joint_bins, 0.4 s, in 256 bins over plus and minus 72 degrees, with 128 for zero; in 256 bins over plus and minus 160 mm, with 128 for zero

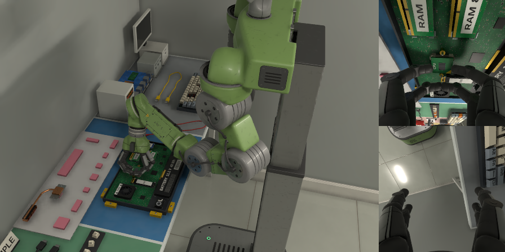R joints 82 -16 81 46 123 144 57, 138 -614 80, 0 0 -100, 96 -27 0, 126, tips 18 -74 147, 18 74 147, -18 74 147, -18 -74 147. L joints -30 -33 81 55 40 -145 83, 395 97 28, 0 33 -95, -100 -1 -1, 30, tips 19 23 131, 18 -23 132, -18 -7 129, -18 7 129. Torso joints 674. Base. Camera -48 1121 1109, 18 -77 -62, -97 -25 2

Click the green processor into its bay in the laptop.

128 128 128 128 128 128 128 255 128 128 128 128 128 128 128 128 128 128 128 128 128 128 126 129 126 130 127 32 128 131 129 128 124 130 128 127 128 128 129 128 128 128 128 128
